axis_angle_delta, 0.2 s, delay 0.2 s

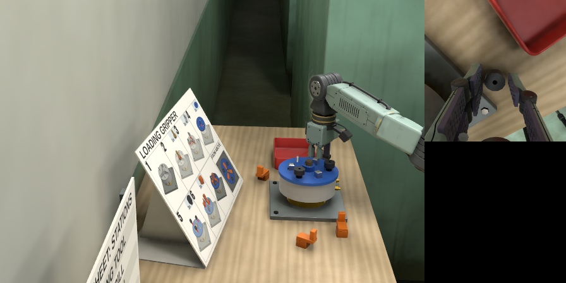R 592 142 891, 0 0 -100, -36 -93 0, 36. Base. Camera 291 1678 1656, 34 -85 -40, -93 -38 0

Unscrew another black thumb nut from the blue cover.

position: 0.0 0.2 3.9; rotation: -0.06 -0.02 -1.00 7.2; gripper: 3.9
base: 0.0 0.0 0.0
